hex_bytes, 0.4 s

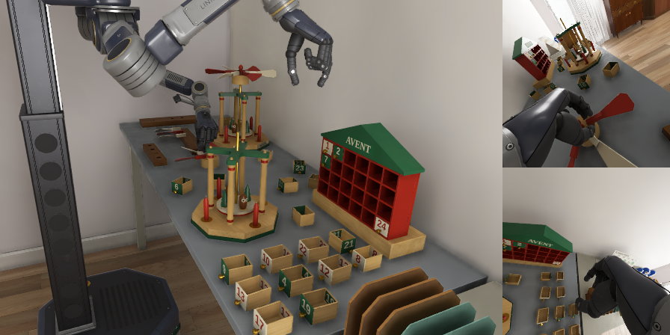R 123 125 825, 0 100 0, 100 0 -8, 22, tips 15 21 124, 15 73 126, 7 43 74, -10 40 66, -21 39 59. L -179 491 1448, -10 98 -20, -47 13 87, 19, tips 15 -31 124, 24 -62 125, 6 -67 130, -10 -41 66, -21 -39 59. Base. Camera 568, 1 37 93, 100 -4 0

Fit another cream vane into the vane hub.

7FA7FC7FF800800800C3F8008008008008008008008008008008008008008008008428297DA800800800D1380080080080080080080080A7EE800800800800800800800800800
